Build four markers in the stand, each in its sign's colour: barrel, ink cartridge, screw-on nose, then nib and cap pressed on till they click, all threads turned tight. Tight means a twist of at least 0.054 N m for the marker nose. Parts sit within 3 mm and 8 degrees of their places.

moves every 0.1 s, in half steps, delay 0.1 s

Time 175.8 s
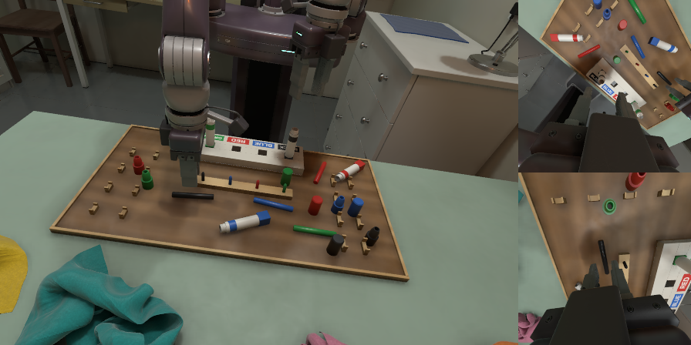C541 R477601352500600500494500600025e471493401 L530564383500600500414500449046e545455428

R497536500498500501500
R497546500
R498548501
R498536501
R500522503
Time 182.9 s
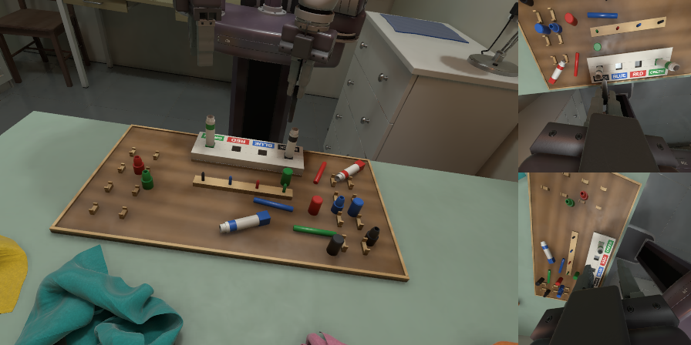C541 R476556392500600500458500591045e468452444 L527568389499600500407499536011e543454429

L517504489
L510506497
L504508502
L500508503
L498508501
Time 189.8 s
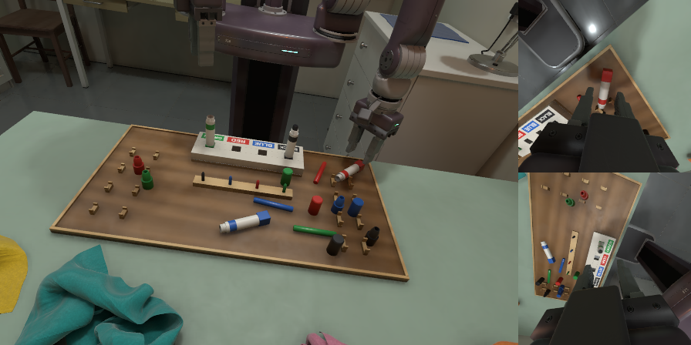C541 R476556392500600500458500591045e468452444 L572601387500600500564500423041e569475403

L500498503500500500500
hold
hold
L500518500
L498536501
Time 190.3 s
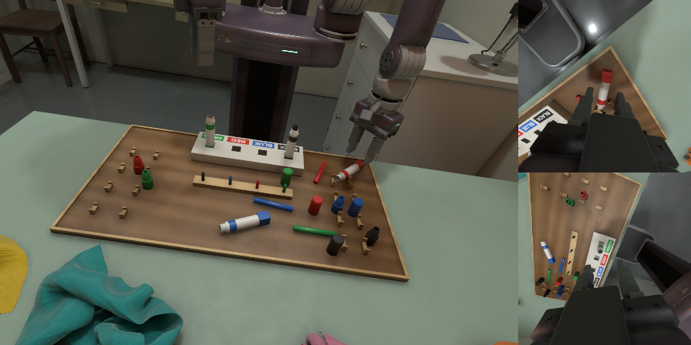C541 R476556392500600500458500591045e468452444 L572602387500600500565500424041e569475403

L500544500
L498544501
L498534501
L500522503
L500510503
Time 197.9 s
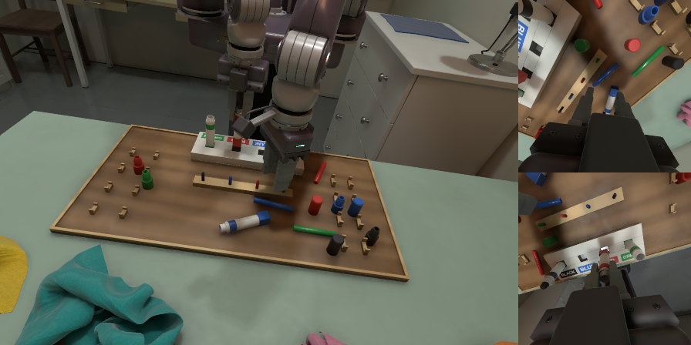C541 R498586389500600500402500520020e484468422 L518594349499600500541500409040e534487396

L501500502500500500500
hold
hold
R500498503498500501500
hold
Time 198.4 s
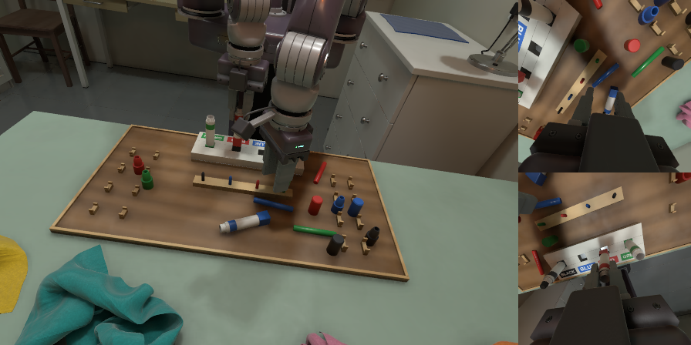C541 R498586389501600500402500520020e484468422 L518595349500600500541500409040e534487396

R500498503
hold
hold
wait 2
R498512501
R498522501
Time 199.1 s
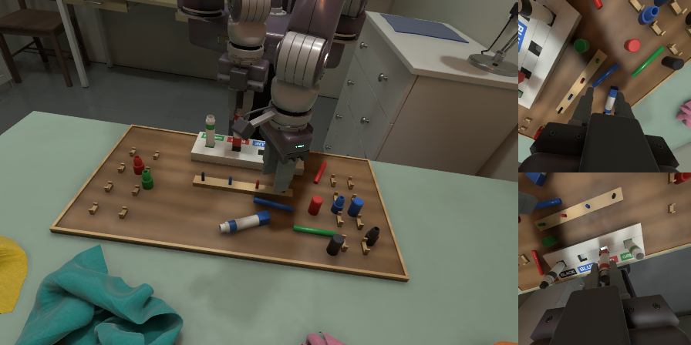C541 R498586389500600499402500520020e484468423 L518594349500600500541500409040e534487396

R498522501
R500518500
hold
hold
R500498503500498500500
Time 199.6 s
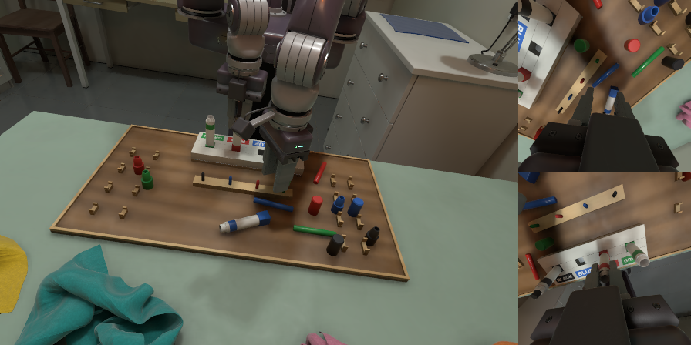C541 R498591389500600500402500520020e485471419 L518595349500600500541500409040e534487396

hold
hold
R500506503 L487506487
R500514503 L475516471500502500500
R500514500 L465524459500504500500
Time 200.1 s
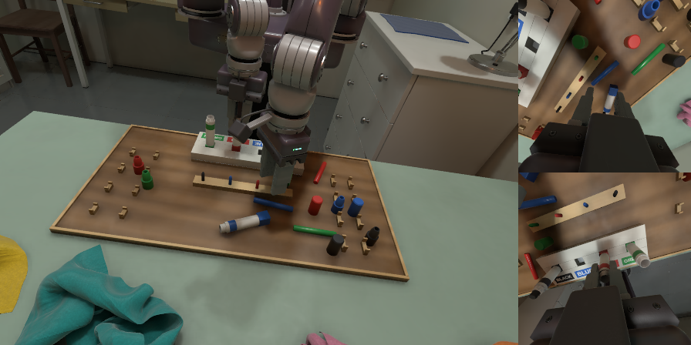C541 R498592389500600500402500519020e485472419 L516596347500600500541500409040e533489396

R500510500 L463528456500504500500
R500506503 L470522465500504500500
R500500503 L481512479
hold
L497498500
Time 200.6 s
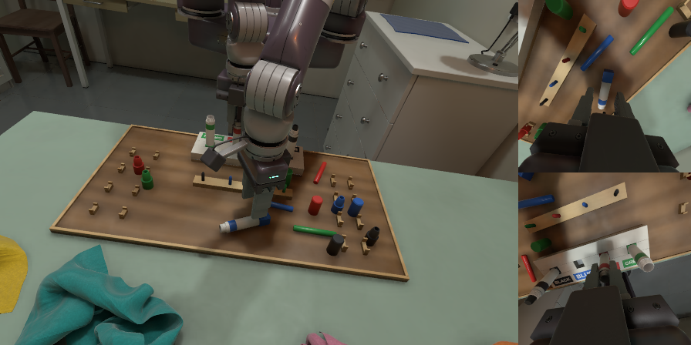C541 R498594389500600500402500519019e486473418 L509601338500600501539501408040e529503391

hold
hold
hold
L502518499497500500500
L502538499
L502546499
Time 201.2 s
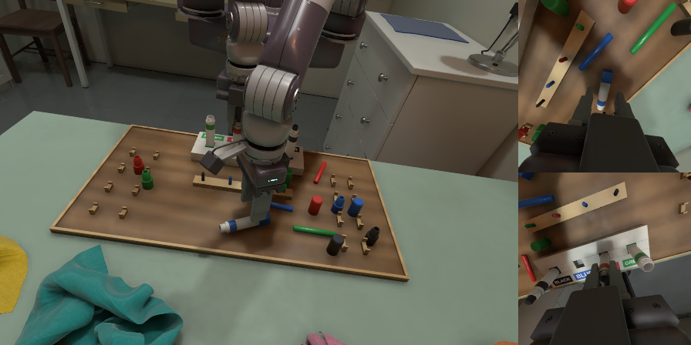C541 R498594389500600500402500519019e486473418 L509604337500600500538500408040e529504390

L500544500
L501536502
L500524503
L500510503
hold
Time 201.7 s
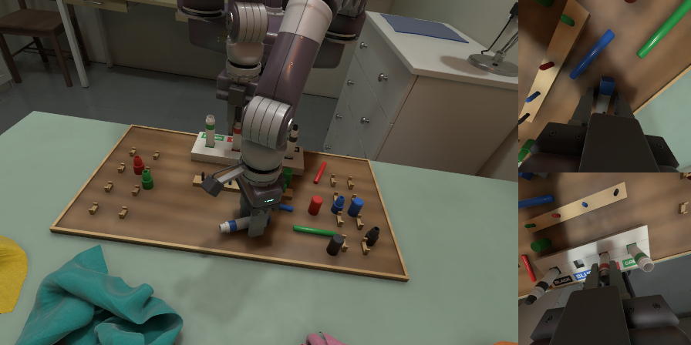C541 R498594389500600500402500519019e486473418 L509614337500600500538500408040e528513389

hold
L501498502500502500460
hold
hold
hold
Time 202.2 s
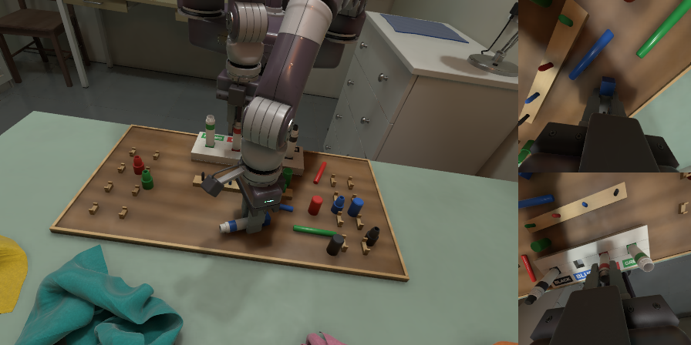C541 R498594389500600500402500519019e486473418 L509614337500600500538500407020e528513389

hold
hold
R500498503500500500514
hold
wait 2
R500488500500502500512 L500486503
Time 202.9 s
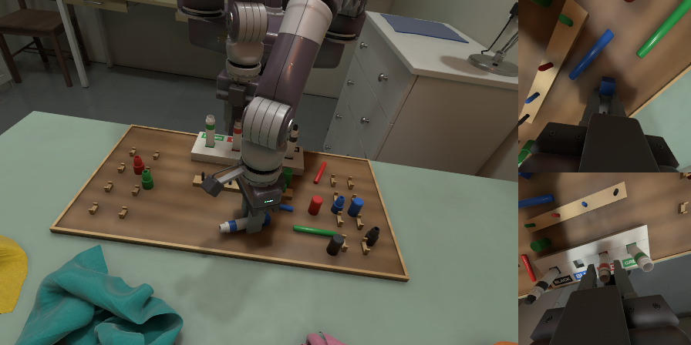C541 R497594389500600500402500519033e486473418 L509614337500600500538500407020e528513389

R500470500500504500500 L500466503
R497444502500506500500 L500444516498506507500
R492416503500510500500 L499426541498518520500
R484400502500512500500 L501416566498528532500
R470400498500512500500 L502418580497536541500
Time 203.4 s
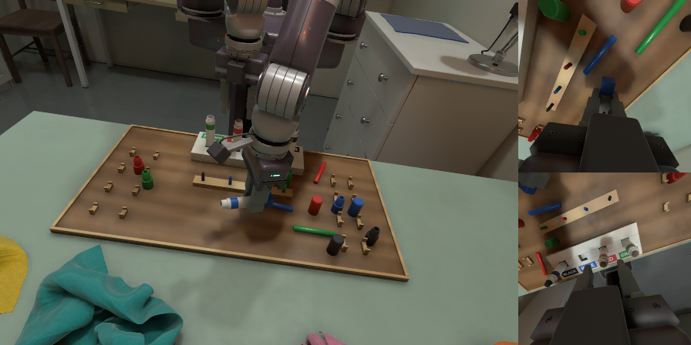C541 R496579389500600500403500525045e483466425 L509601343490599498529501404020e531499392

R454418493500512500500 L502424587493538543500
R440448491501510502500 L501426588489538544500
R441484493501510502500 L502426587482538545500
R455516495500508500500 L504424589479536544500
R472530497500506500500 L503430582478530540500
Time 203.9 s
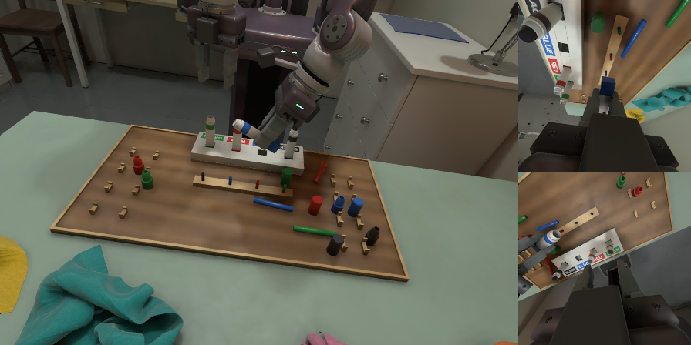C541 R483566387501600500406501535045e473457434 L510580366451587496495493400020e544473405

R487528500 L502440567479524534500
R496520501500502503500 L501454550483518526500e526478523
L500470536489512519500e517486509
L500484520495508509500
hold
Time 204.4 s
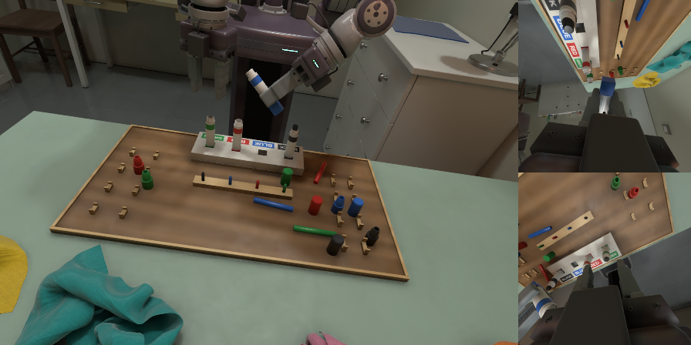C541 R481571387500600500407500537045e472459429 L510568380430572494482475405020e553464414

hold
L500498503
hold
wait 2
R511482504492496481497
R523462507483492460500
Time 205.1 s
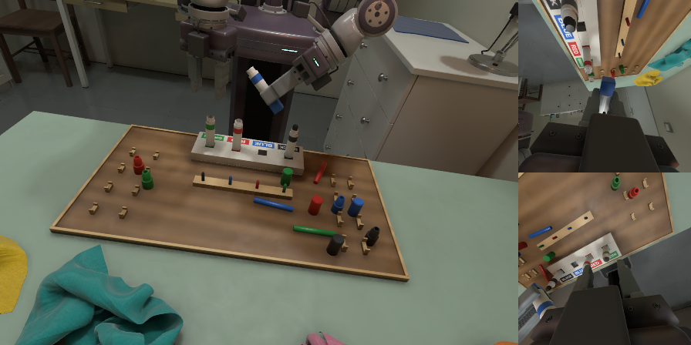C541 R481571387500600500407500537045e472459430 L510567381430571495481474405020e553464415

R529448511476488447500
R530442509471488444500
R533440507467488442500
R538440503466488443500
R540448496467492452500
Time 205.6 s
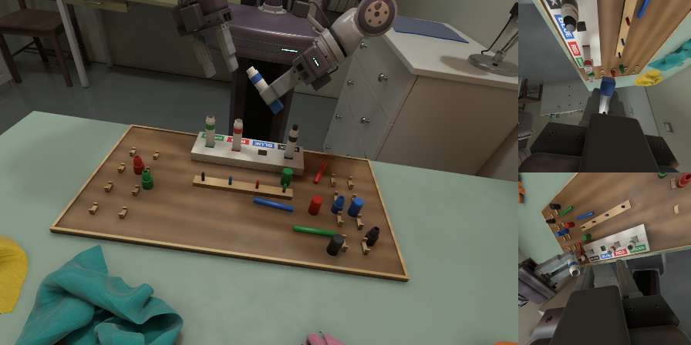C541 R488558389545587481416549522042e463452442 L510567381430571495481474405020e553464415

R542464495472496461500
R535488493484498477500
R522504493493498491500
R512506499
R504502502
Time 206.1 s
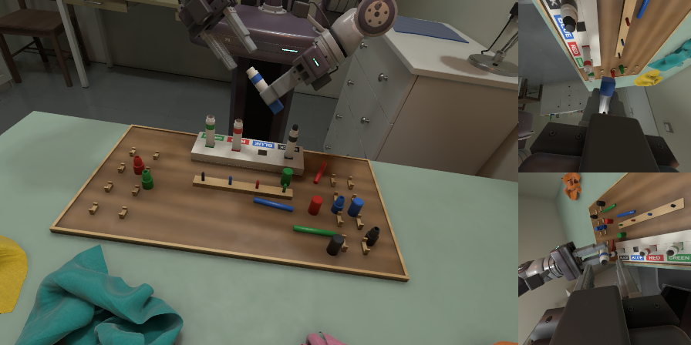C541 R498552387568566468432573507042e461454442 L510567380430571494481474405020e553464415

hold
hold
hold
R509508495
R520520490499500498500
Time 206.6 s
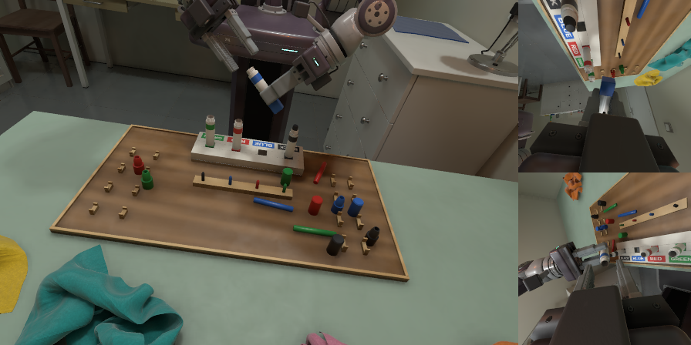C541 R498552387569565468433574506042e461455441 L510567381430571495481474405020e553464415

R527524486
R529524488
R524518491
R515514496
R506506498
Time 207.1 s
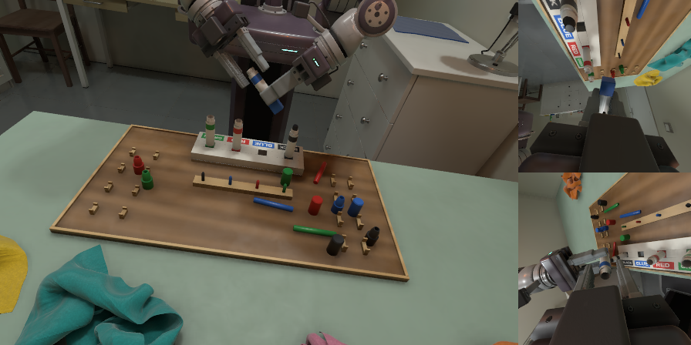C541 R505558383569565468433574506042e464459434 L510568380430571495481474405020e553464415

hold
hold
R500498503500500500460
R500498503500500500460
R500498503500500500466
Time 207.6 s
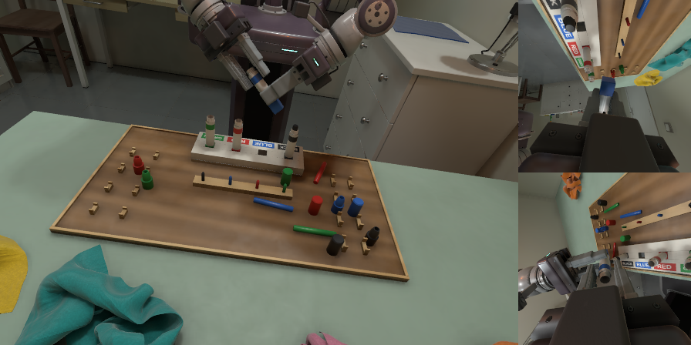C541 R505559383569565468433574506021e464460433 L510567381430571495481474405020e553464415

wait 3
L500498503498500501523
hold
L501498502500500500500
hold
L507492502
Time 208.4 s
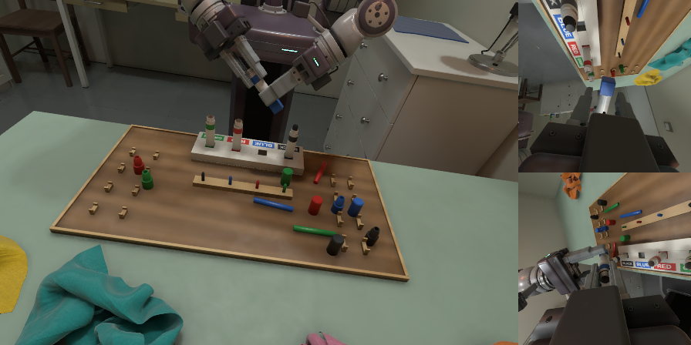C541 R505559383569565468433574506020e464460433 L510567381430571494481474405043e553464415

L524476504
L541472506505496496500
L555484508511488489500
R505508503505500506500 L563508509521474478489
R511526507512498519500 L566538509533458464500
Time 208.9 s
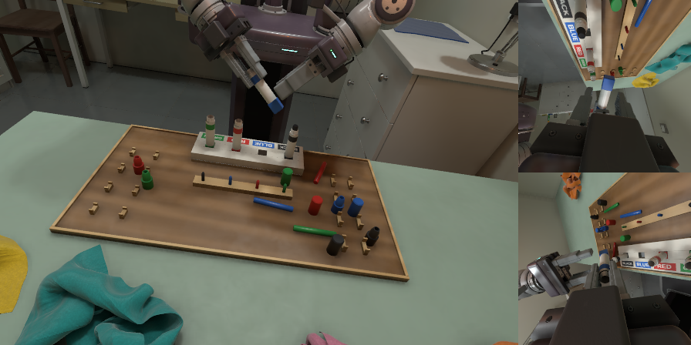C541 R505559383569565468433574506020e464460433 L518563381433574494485478404043e557460419

R516542510520496532500 L564556511538446455500
R518554514526496546500 L563562509536440452500
R517556515525496549500 L559560510530438454500
R516550513521498547500 L553554509522442457500
R516546513517500545500 L549550510518446458500
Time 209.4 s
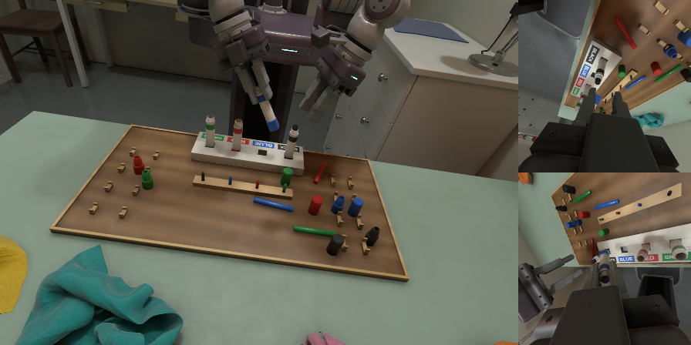C541 R510572386545588485413547515020e474461429 L536577384468595496531507405032e555460418

R514542512514500540500 L546550510513446465500
R510540510512500539500 L545550508508446468500
R506534508510502535500 L543552509506444475500
R504524505507502528500 L540560509503442488500
R501512504504502518500 L532558508499448496500
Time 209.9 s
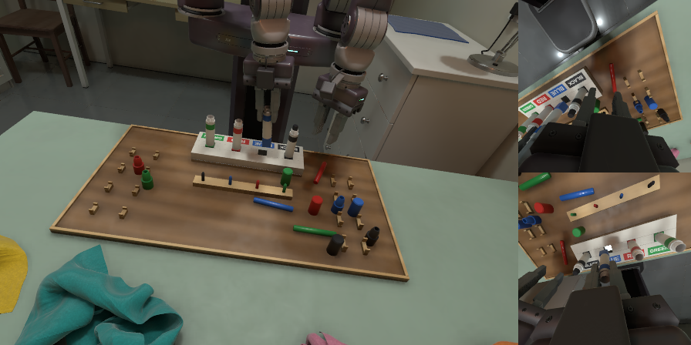C541 R514584388508600498402509519020e490468423 L548591386498600500575501434032e551467408

R501504504 L517542505499462498500
R498500504500500503500 L505524503499478498500
hold
hold
hold
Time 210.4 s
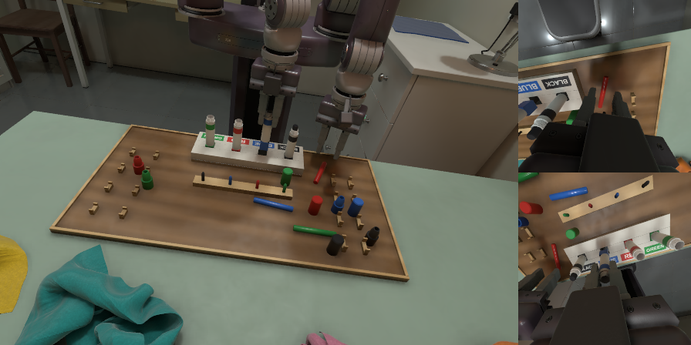C541 R514586388500600499402500520020e493470423 L553601387500600500591500460032e553475401

hold
hold
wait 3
R497512502502498499500 L500516503
R497522502502496499500 L498534501
R497524500 L499544498501500502500
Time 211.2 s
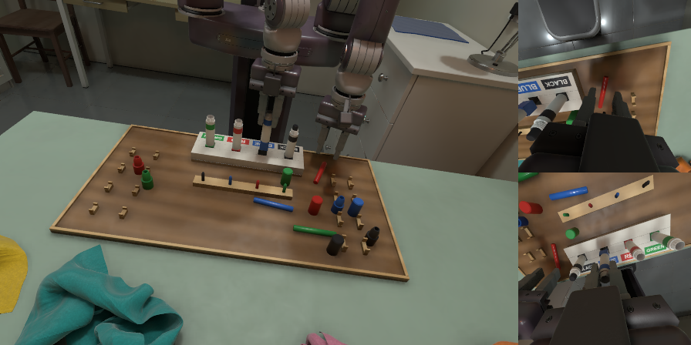C541 R514587388500600500402500519020e494471422 L553603387500600500591500459032e553476400

R498518501 L500548500
R500508503e503506495 L500538503e501538489
Re503500498 L500522503e500524503
R498498504 Le502512509
L498500501
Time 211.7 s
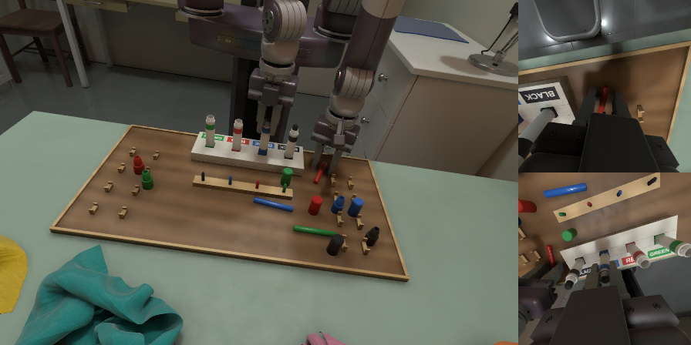C541 R514591388500600500402500518019e495474420 L553614386500600501591500459032e553486395

hold
R498500501500500500500 L498498501
R498498501
L498498504500500500468
hold
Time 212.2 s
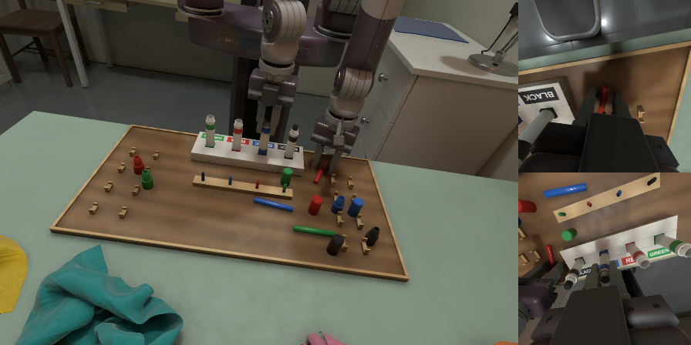C541 R514591388500600500402500518019e495474420 L553614386500600500591500459032e553486395

hold
hold
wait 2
R500506503
R498514501
R498514501
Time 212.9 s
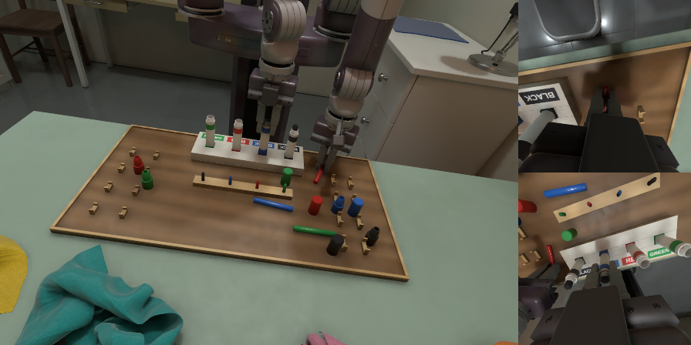C541 R514591388500600500402500518019e495474419 L553614387500600500591500459011e553486395

R498510501
hold
R500500503500500500514
hold
hold
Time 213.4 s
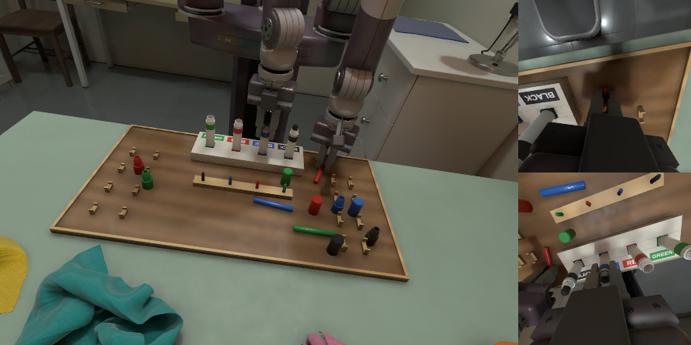C541 R514594388500600500402500518021e496476418 L553614387500600501591500459011e553486395

R498498501
R498494501 L498496501
R498480501e497498502 L500480500500502500500e500482497
R498464501e488478517 L500464500e501468502
R498466504e491486512 L500472503e501474502
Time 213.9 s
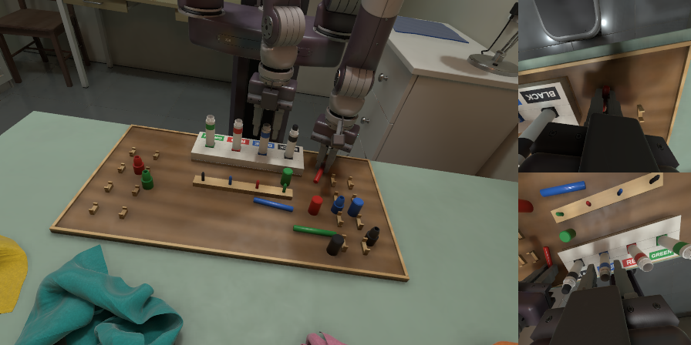C541 R514592388500600500402500518033e495475419 L553612386500600501591500459011e553485395

R498484504e495494509 Le498492501
Re497500502
L498498501
hold
hold
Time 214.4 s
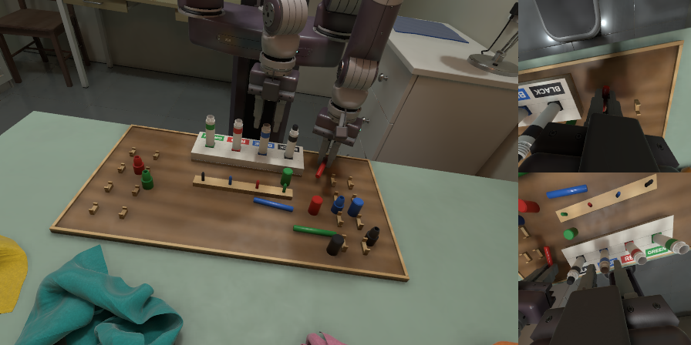C541 R514588388500600500402500518033e494472421 L553609386500600501591500458011e553481396

hold
hold
L497498502
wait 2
R498496501 L498496501498502501500
R497490502499500498500 L499486498497506502500
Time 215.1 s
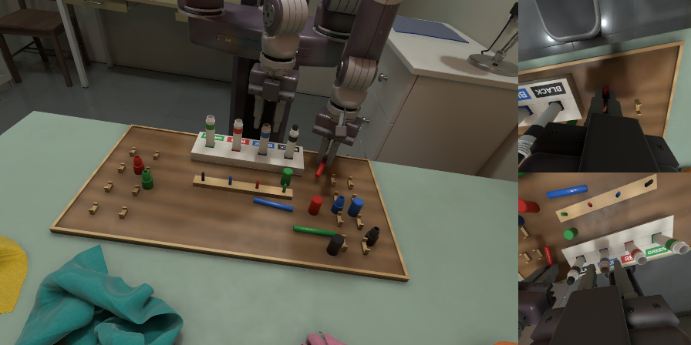C541 R514588388500600500402500518033e494472421 L553609387500600500591500458011e553481396

R497482502498500494500e495492504 L494478499498512507500e510490551
R495478504498500494500e488484507 L490476503497514510500e514492563
R495478504498500494500e487484510 L486474508497516512500e513490559
R495478504e487486510 L491474507500516510500e511488537
R496480501499500496500e486486508 L491474502499516508500e510486525
